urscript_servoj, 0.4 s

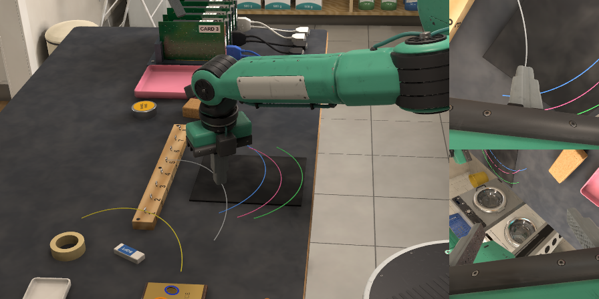R joints 92 76 -82 82 -44 97 -165, 536 -467 251, -9 72 -69, -7 -69 -72, 110. L joints 92 3 -106 67 -79 72 -34, 658 -79 41, -1 -9 -100, -99 10 0, 0. Torso joints 570. Camera 1158 991 795, -37 -78 -51, -89 46 -5
servoj([1.6029, 1.3272, -1.4322, 1.4353, -0.7661, 1.6972, -2.8754]) # right
rq_move(0) # right
servoj([1.5980, 0.0568, -1.8419, 1.1655, -1.3864, 1.2512, -0.5968]) # left
rq_move(255) # left
set_torso([0.570])

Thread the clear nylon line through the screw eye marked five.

servoj([1.5859, 0.0115, -1.8379, 1.1006, -1.3801, 1.2509, -0.5488]) # left
